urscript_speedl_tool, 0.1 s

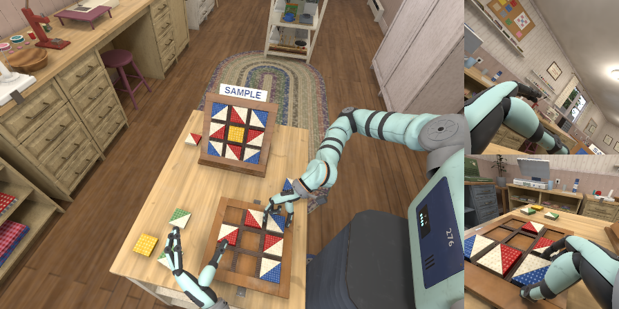R 156 679 291, -13 80 -59, -98 0 22, 37, tips 14 6 105, 13 72 105, 6 38 53. L -50 451 157, 17 -14 98, 95 29 -12, 81, tips 13 10 103, 18 -89 104, 3 -89 105. Base. Camera 705, 2 77 64, 100 -3 0

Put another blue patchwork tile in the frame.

speedl(in_tool([0.000, 0.000, 0.000, 0.00, 0.00, 0.00]), a=5) # right
rq_move(124) # right
set_thumb([-0.001, -0.026, 0.000]) # right
set_index([0.000, 0.024, 0.000]) # right
set_middle([0.000, -0.005, 0.033]) # right
speedl(in_tool([0.000, 0.000, 0.000, 0.00, 0.00, 0.00]), a=5) # left
rq_move(0) # left
set_thumb([0.000, 0.000, 0.000]) # left
set_index([0.000, 0.000, 0.000]) # left
set_middle([0.000, 0.000, 0.000]) # left
set_base([0.000, 0.000, 0.00])
